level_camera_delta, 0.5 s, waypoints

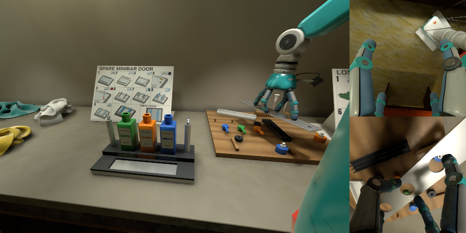R 355 172 468, 0 100 1, -96 0 -26, 34, tips 0 -23 122, 76 0 121, 0 25 122, -76 0 121. L -403 -118 -118, 0 100 0, 70 0 71, 126, tips 0 73 123, 73 0 123, 0 -73 123, -73 0 123. Base. Head -46 23. Camera 1106, 0 39 92, 100 0 0

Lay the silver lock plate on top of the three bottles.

R316463452500442499485t500524486i500500500m500464476r500500500 L500500500 B500500500 E501500
